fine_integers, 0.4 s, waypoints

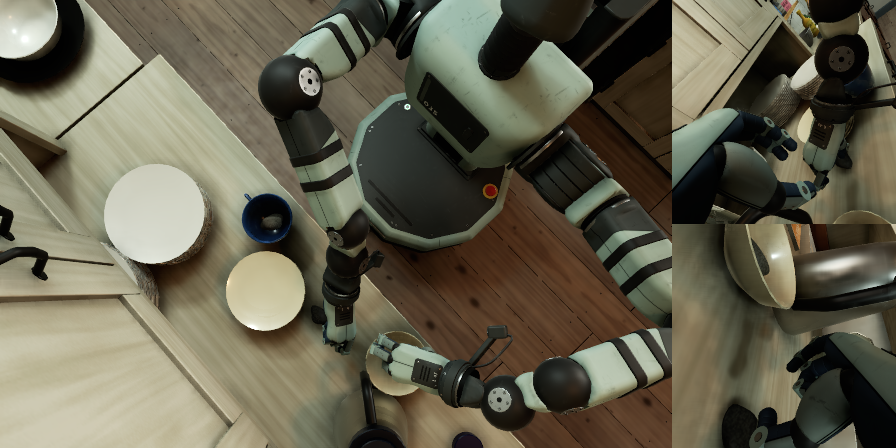R 538 136 38, 41 -9 -91, 47 87 13, 28, tips 13 12 90, 13 67 92, 5 36 62, -8 34 56. L 470 219 199, 8 -27 -96, -55 79 -27, 32, tips 12 -17 105, 20 -61 105, 6 -62 105, -8 -34 55. Camera 475 94 1048, -8 -10 -99, -73 68 -1
53795,13595,3802,6946,26127,248,2763,1337,1166,9039,1291,6742,9164,529,3637,6240,-842,3373,5583,47026,21882,19883,9134,-29650,4469,3203,1250,-1704,10473,2013,-6121,10539,556,-6212,10514,-830,-3365,5513

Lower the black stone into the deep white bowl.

52781,11212,3149,11041,28589,-390,2762,1330,1156,9035,1259,6753,9163,530,3638,6251,-840,3373,5593,47026,21861,19884,9133,-29652,4464,3140,1222,-1762,10412,2041,-6182,10508,553,-6219,10511,-829,-3376,5483
